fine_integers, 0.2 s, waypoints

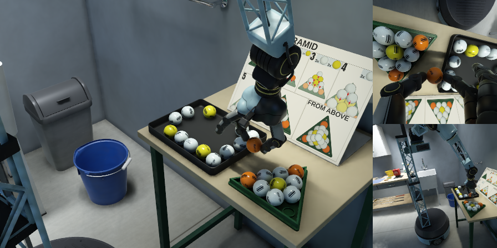R 431 -474 100, 13 17 -98, 7 98 18, 36, tips 0 -31 176, 30 96 176, 0 28 178, -30 94 176. Camera -353 -851 736, 66 51 -56, 59 -80 -3
43123,-47434,10002,1217,30066,2668,3588,0,-3077,17562,3034,9569,17591,0,2841,17763,-3034,9431,17644

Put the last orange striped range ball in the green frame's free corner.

40185,-51726,9979,-1984,29932,2512,2133,0,-2308,17364,3034,9398,17676,0,1757,17482,-3034,9411,17657
